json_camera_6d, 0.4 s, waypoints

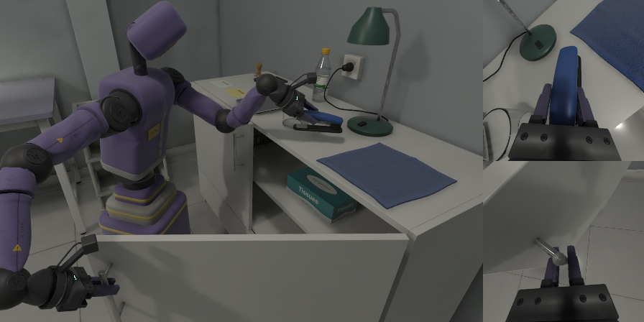R -266 253 605, 57 31 76, 67 37 -65, 12. L 221 -140 921, 83 44 35, -20 81 -54, 36. Camera 679, 0 -87 -50
{"right": {"position": [-0.266, 0.253, 0.605], "rotation": [0.483, -0.876, -0.003, 0.667, 0.370, -0.646], "gripper": 0.012}, "left": {"position": [0.221, -0.140, 0.921], "rotation": [0.519, -0.380, -0.766, -0.204, 0.815, -0.543], "gripper": 0.036}}

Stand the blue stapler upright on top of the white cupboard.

{"right": {"position": [-0.263, 0.253, 0.606], "rotation": [0.482, -0.876, -0.004, 0.669, 0.371, -0.644], "gripper": 0.000}, "left": {"position": [0.221, -0.135, 0.924], "rotation": [0.519, -0.380, -0.765, -0.202, 0.816, -0.542], "gripper": 0.026}}
